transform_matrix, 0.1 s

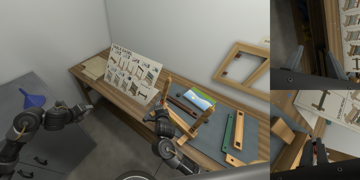R 510 -206 99, 90 -16 -41, 44 26 86, 8. L 522 215 115, 62 -29 -73, 27 -80 54, 52. Base. Camera 128 -11 696, 66 -9 -75, -14 -99 0
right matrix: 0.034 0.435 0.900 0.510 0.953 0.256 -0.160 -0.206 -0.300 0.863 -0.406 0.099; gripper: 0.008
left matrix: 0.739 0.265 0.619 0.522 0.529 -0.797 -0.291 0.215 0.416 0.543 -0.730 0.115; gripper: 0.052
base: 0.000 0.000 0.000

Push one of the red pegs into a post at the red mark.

right matrix: 0.033 0.435 0.900 0.516 0.954 0.256 -0.159 -0.217 -0.300 0.863 -0.407 0.099; gripper: 0.000
